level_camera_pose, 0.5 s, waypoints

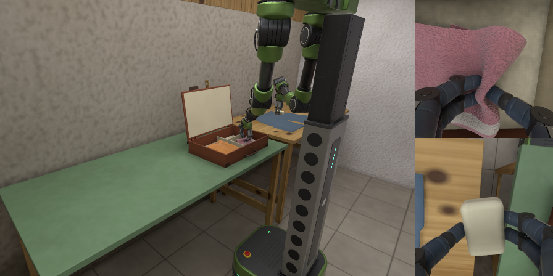R 552 463 1835, 0 100 0, -54 0 -84, 41, tips 0 -29 145, 12 29 147, -12 30 146. L 280 623 1646, 0 100 0, -65 0 76, 4, tips 0 10 142, 12 -11 144, -12 -11 144. Base. Camera 665, 1 35 94, 100 -2 0
R638616709500600500446500416041t500500500i500500500m500500500 L570656661500600500435500576004t500500500i500500500m500500500 B500500500

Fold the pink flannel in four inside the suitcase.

R638616709500600500446500416026t500511497i500490497m500490498 L570646662500600500434500575000t500477487i500518492m500519491
